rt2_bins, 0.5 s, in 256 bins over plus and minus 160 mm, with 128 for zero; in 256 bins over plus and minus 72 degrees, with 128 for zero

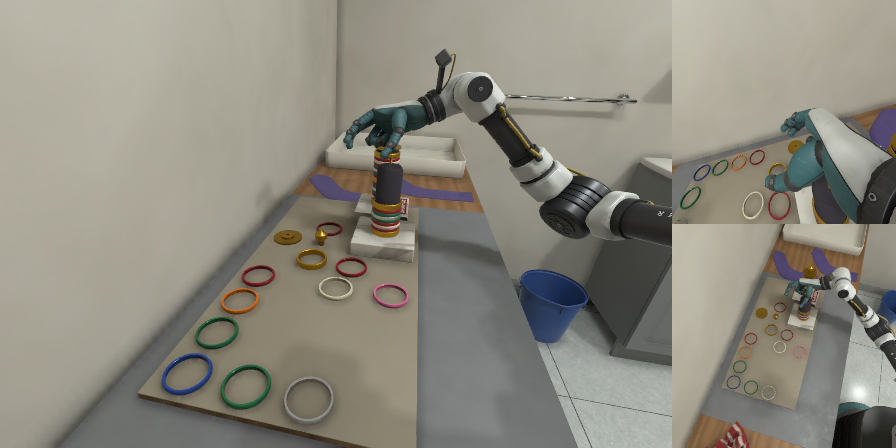R 605 -511 267, 47 62 -62, 84 -54 10, 74, tips 15 2 124, 24 91 126, 6 91 126, -10 40 66, -22 39 60. Base. Camera 577 180 438, 11 -88 -45, -99 -14 2

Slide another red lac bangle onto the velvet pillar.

0 199 173 82 127 129 119 58 128 128 128 128 128 128 128 128 128 128 128 128 128 128 128 128 128 128
